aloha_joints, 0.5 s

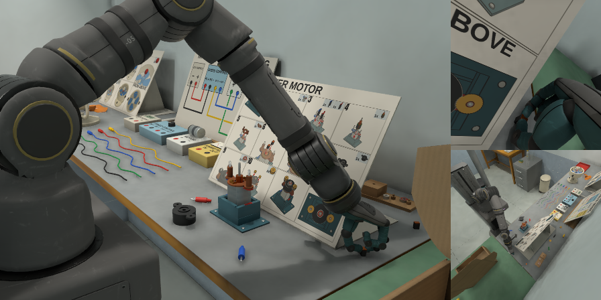R joints -13 53 -28 100 -45 -1 81, 557 -124 5, 0 0 -100, 82 -57 0, 0, tips 15 29 90, 16 46 92, 5 37 58. Torso joints 571. Base. Camera -30 -522 411, 56 77 -30, 81 -59 -1
[-0.220, 0.928, -0.483, 1.741, -0.779, -0.025, 1.415, 0.00, 0.015, 0.029, 0.090, 0.016, 0.046, 0.092, 0.005, 0.037, 0.058, 0.571, 0.000, 0.000, 0.000]

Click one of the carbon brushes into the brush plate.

[-0.159, 0.814, -0.409, 1.774, -0.811, 0.047, 1.364, 0.00, 0.015, 0.035, 0.088, 0.017, 0.041, 0.089, 0.005, 0.037, 0.054, 0.571, 0.000, 0.000, 0.000]
